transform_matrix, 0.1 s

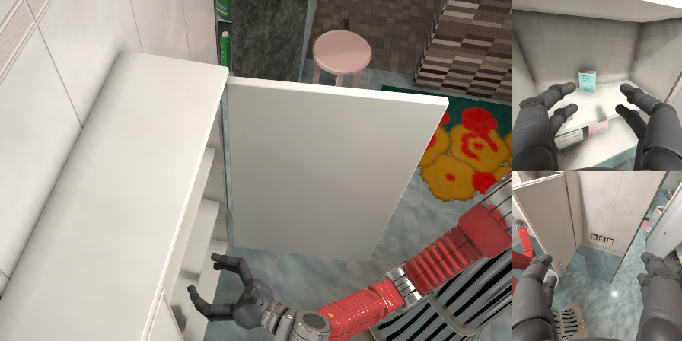R 346 -95 418, 42 77 -48, 90 -43 10, 126, tips 18 -74 147, 18 74 147, -18 74 147, -18 -74 147. L 281 748 86, 90 41 -15, 41 -91 0, 64, tips 18 41 147, 18 -38 146, -18 -38 146, -18 38 146. Camera -82 886 1093, 44 -31 -84, -55 -84 2
right matrix: 0.130 0.900 0.417 0.346 0.471 -0.426 0.773 -0.095 0.873 0.095 -0.479 0.418; gripper: 0.126; thumb: 0.018 -0.074 0.147; index: 0.018 0.074 0.147; middle: -0.018 0.074 0.147; ring: -0.018 -0.074 0.147
left matrix: 0.135 0.412 0.901 0.281 0.065 -0.911 0.407 0.748 0.989 0.003 -0.150 0.086; gripper: 0.064; thumb: 0.018 0.041 0.147; index: 0.018 -0.038 0.146; middle: -0.018 -0.038 0.146; ring: -0.018 0.038 0.146

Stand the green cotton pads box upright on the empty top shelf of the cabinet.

right matrix: 0.130 0.900 0.417 0.347 0.471 -0.426 0.773 -0.095 0.873 0.096 -0.479 0.418
left matrix: 0.137 0.375 0.917 0.311 0.060 -0.927 0.370 0.776 0.989 0.004 -0.150 0.063; thumb: 0.018 0.040 0.146; index: 0.018 -0.040 0.146; middle: -0.018 -0.040 0.146; ring: -0.018 0.040 0.146
